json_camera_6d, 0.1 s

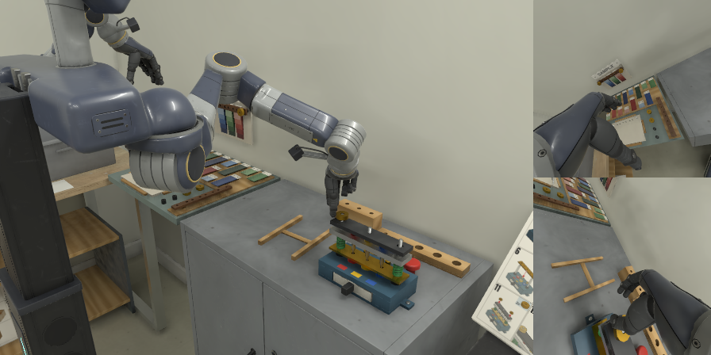R 162 70 1076, 2 92 40, 13 -40 91, 41, tips 15 19 124, 24 76 125, 7 76 125, -10 40 66, -21 39 60. L -347 -265 1255, 2 92 39, -54 34 -77, 96, tips 15 12 123, 21 -106 124, 4 -106 125, -13 -107 122, -28 -104 102. Base. Camera 1555, -2 -92 -40
{"right": {"position": [0.162, 0.070, 1.076], "rotation": [-0.992, -0.031, 0.123, 0.125, -0.402, 0.907], "gripper": 0.041, "thumb": [0.015, 0.019, 0.124], "index": [0.024, 0.076, 0.125], "middle": [0.007, 0.076, 0.125], "ring": [-0.010, 0.040, 0.066], "little": [-0.021, 0.039, 0.060]}, "left": {"position": [-0.347, -0.265, 1.255], "rotation": [0.838, 0.196, -0.509, -0.545, 0.343, -0.766], "gripper": 0.096, "thumb": [0.015, 0.012, 0.123], "index": [0.021, -0.106, 0.124], "middle": [0.004, -0.106, 0.125], "ring": [-0.013, -0.107, 0.122], "little": [-0.028, -0.104, 0.102]}, "base": [0.000, 0.000, 0.000]}

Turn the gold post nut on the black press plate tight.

{"right": {"position": [0.155, 0.073, 1.068], "rotation": [-0.992, -0.031, 0.122, 0.124, -0.402, 0.907], "gripper": 0.038, "thumb": [0.014, 0.022, 0.124], "index": [0.023, 0.076, 0.126], "middle": [0.007, 0.076, 0.125], "ring": [-0.010, 0.040, 0.065], "little": [-0.021, 0.039, 0.060]}, "left": {"position": [-0.346, -0.265, 1.256], "rotation": [0.838, 0.196, -0.509, -0.545, 0.343, -0.765], "gripper": 0.096, "thumb": [0.015, 0.012, 0.123], "index": [0.021, -0.106, 0.124], "middle": [0.004, -0.106, 0.125], "ring": [-0.013, -0.107, 0.122], "little": [-0.028, -0.104, 0.102]}, "base": [0.000, 0.000, 0.000]}
